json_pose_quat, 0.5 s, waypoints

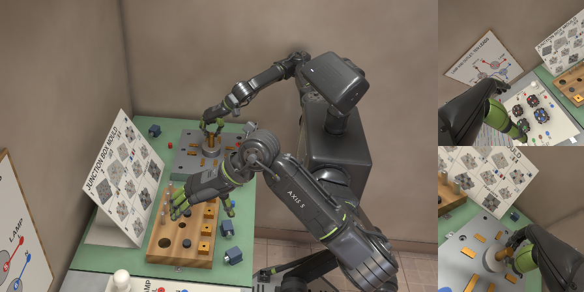R 405 -313 137, 2 0 -100, 100 3 2, 16, tips 14 31 124, 23 63 125, 6 62 124, -10 43 56, -22 42 51. L 352 389 471, 0 0 -100, -100 0 0, 96, tips 15 12 123, 21 -106 124, 4 -106 125, -13 -107 122, -28 -104 102. Base. Camera 278 1019 1173, 6 -77 -63, -99 -10 3
{"right": {"position": [0.405, -0.313, 0.137], "rotation": [0.005, 0.697, 0.717, 0.008], "gripper": 0.016, "thumb": [0.014, 0.031, 0.124], "index": [0.023, 0.063, 0.125], "middle": [0.006, 0.062, 0.124], "ring": [-0.010, 0.043, 0.056], "little": [-0.022, 0.042, 0.051]}, "left": {"position": [0.352, 0.389, 0.471], "rotation": [0.001, 0.707, -0.707, 0.000], "gripper": 0.096, "thumb": [0.015, 0.012, 0.123], "index": [0.021, -0.106, 0.124], "middle": [0.004, -0.106, 0.125], "ring": [-0.013, -0.107, 0.122], "little": [-0.028, -0.104, 0.102]}, "base": [0.000, 0.000, 0.000]}

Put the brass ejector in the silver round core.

{"right": {"position": [0.405, -0.313, 0.121], "gripper": 0.001, "thumb": [0.016, 0.046, 0.120], "index": [0.022, 0.053, 0.122], "middle": [0.006, 0.056, 0.122], "little": [-0.021, 0.041, 0.051]}}
